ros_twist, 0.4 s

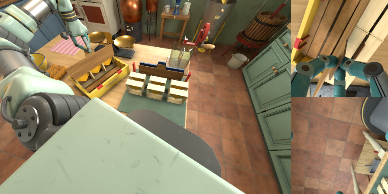R 290 -459 1138, 0 0 -100, 0 100 0, 142, tips 0 -82 147, 71 41 147, -71 41 147. L 350 617 1047, -4 -4 -100, -78 63 0, 0, tips 0 6 146, 8 -6 147, -6 -3 146. Base. Head 32 59. Camera 80 37 1401, 43 27 -86, 53 -85 0

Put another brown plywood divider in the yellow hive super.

right_twist: {linear: {x: 0.001, y: -0.001, z: -0.001}, angular: {x: 0.00, y: 0.00, z: 0.00}}
right_gripper: {position: 0.142}
right_thumb: {thumb_x: 0.000, thumb_y: 0.000, thumb_z: 0.000}
right_index: {index_x: 0.000, index_y: 0.000, index_z: 0.000}
right_middle: {middle_x: 0.000, middle_y: 0.000, middle_z: 0.000}
left_twist: {linear: {x: 0.003, y: 0.017, z: -0.068}, angular: {x: 0.00, y: 0.03, z: -0.01}}
left_gripper: {position: 0.008}
left_thumb: {thumb_x: 0.000, thumb_y: 0.000, thumb_z: 0.000}
left_index: {index_x: 0.000, index_y: 0.000, index_z: 0.000}
left_middle: {middle_x: 0.000, middle_y: 0.000, middle_z: 0.000}
cmd_vel: {linear: {x: 0.000, y: 0.000}, angular: {z: 0.000}}
head: {pan: 0.00, tilt: 0.00}
